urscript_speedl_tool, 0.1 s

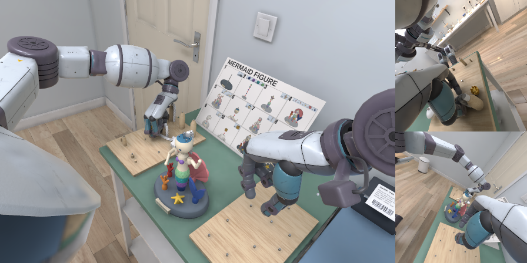R 134 337 267, 0 100 0, -52 0 85, 7, tips 21 39 153, 24 78 155, 9 54 93. L -105 596 749, 10 99 -14, 48 7 87, 0, tips 24 -46 132, 27 -71 135, 9 -54 81. Camera 609, 5 60 80, 100 -8 0

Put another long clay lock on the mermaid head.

speedl(in_tool([0.000, 0.000, 0.000, 0.00, 0.00, 0.00]), a=5) # right
rq_move(242) # right
set_thumb([0.000, 0.000, 0.000]) # right
set_index([0.000, 0.000, 0.000]) # right
set_middle([0.000, 0.000, 0.000]) # right
speedl(in_tool([0.000, -0.006, -0.044, 0.01, 0.01, 0.04]), a=5) # left
rq_move(255) # left
set_thumb([0.000, 0.000, 0.000]) # left
set_index([0.000, 0.000, 0.000]) # left
set_middle([0.000, 0.000, 0.000]) # left
